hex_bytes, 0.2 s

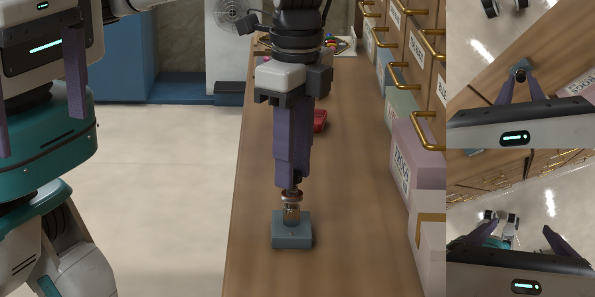R -227 337 847, 0 100 0, -49 0 -87, 128. L 90 441 924, 0 100 0, 57 0 82, 35. Camera 1400, 0 40 92, 100 1 0

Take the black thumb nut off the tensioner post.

8008008008008008000007FE7FD80A7FF808CE1BA0
